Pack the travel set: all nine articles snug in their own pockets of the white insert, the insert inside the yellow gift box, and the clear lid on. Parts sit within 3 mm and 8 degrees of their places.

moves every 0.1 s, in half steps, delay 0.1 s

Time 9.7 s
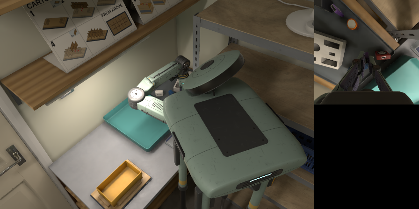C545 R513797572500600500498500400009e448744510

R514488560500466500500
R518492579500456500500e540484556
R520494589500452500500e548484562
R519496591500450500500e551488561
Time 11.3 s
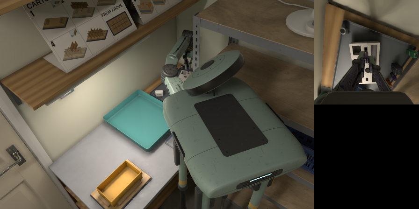C545 R527793635500600499593500463009e494741552

R501502503
R499502502502500501500
hold
hold
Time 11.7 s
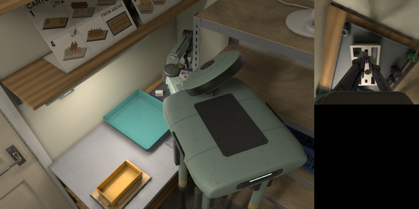C545 R527794636500600500594500465009e495742552

hold
R500512500
R499524502
R499528502
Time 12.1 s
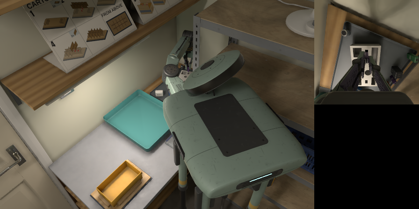C545 R527795636500600500594500465009e495742552

R500522500
R501518498
R500518500
R500522500
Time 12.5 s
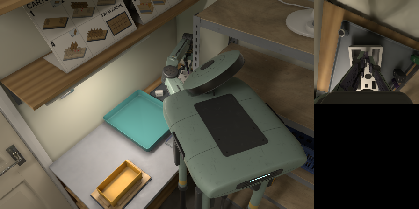C545 R527800636500600500594500465009e494745552

R500526500
R500528500
R500526500
R500514500
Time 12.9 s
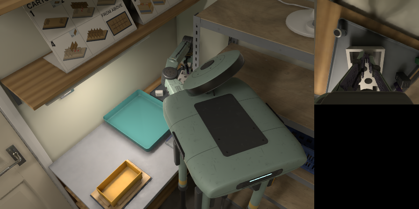C545 R527805636500600500594500465009e493748553

hold
R500502500
hold
R500502500500500500506
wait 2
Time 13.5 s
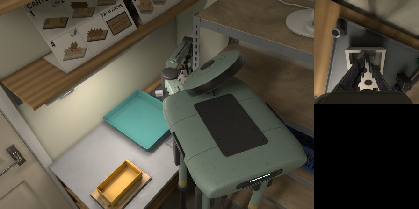C545 R527806636500600500594500465010e493749553

hold
R500496500
R500480500e502484496
R498462499500500500510e504478497
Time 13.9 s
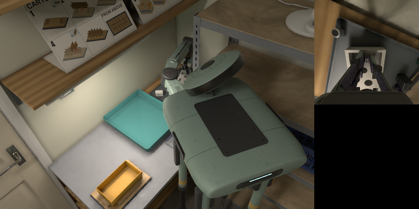C545 R527806636500600500594500465015e493749553

R483464490e485478489
R463480480501498498500e459484479
R437490466502496496500e429486462
R425490452
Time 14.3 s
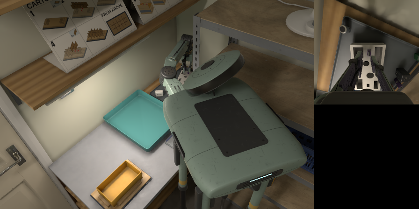C545 R523800634500600501594500466025e489744550

R433492431501498498500
R462494420502496496500
R522496435502496496500
R576498456502496496500e496488494
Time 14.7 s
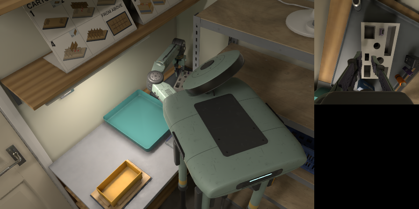C545 R510799621502600503595499468025e470742538

R605502474e525486516
R611502484501496498500e539492529
R608502491502496496500e544498534
R613502496502496496500e550500535
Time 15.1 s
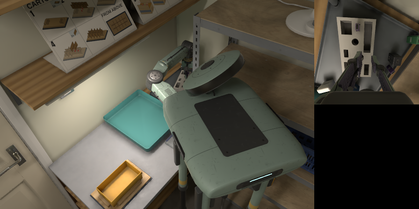C545 R529799614503600505596498471025e473740539

R609502498502496496500e555500534
R608502500502496496500e557500534
R597502501502498496500e556502531
R586504501502498496500e552504527
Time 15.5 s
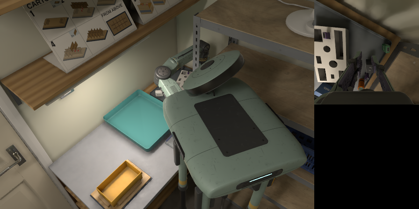C545 R553799614505600506596497473025e485739547

R564504501e540504519
R543502503e529504514
R522502501501498498500e513502506
R511502501
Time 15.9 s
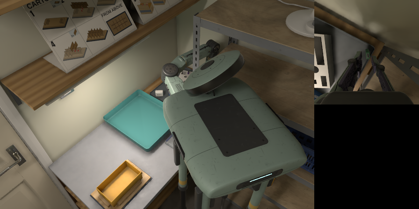C545 R567800614506600507597496474025e494740552

R503502499
R500502500
hold
hold
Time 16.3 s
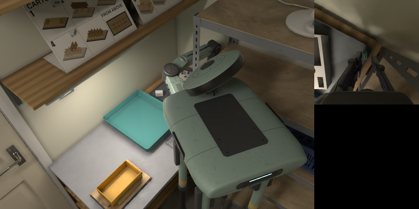C545 R568800614507599507597495475025e495740552

R500500500
hold
R500502500
R497512501500490500500
R495524502500482500500
R496530500500486500500
